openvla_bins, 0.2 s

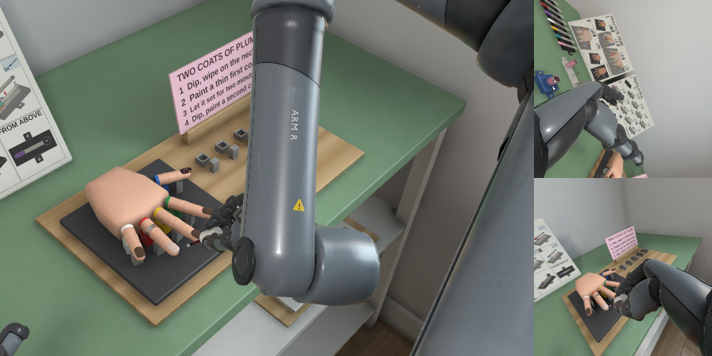R -64 68 771, -75 33 58, 26 -65 71, 8, tips 17 34 123, 24 58 125, 6 59 125, -14 43 56. L -247 126 469, 2 -79 61, 98 -11 -17, 96, tips 17 13 122, 29 -106 123, 6 -107 125, -18 -107 121. Base. Camera 702, 8 -72 -69

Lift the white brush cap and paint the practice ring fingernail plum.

128 128 128 128 128 128 0 128 128 128 128 128 128 128 128 128 128 128 128 128 128 128 128 128 128 255 128 128 128 128 128 128 128 128 128 128 128 128 128 128 128
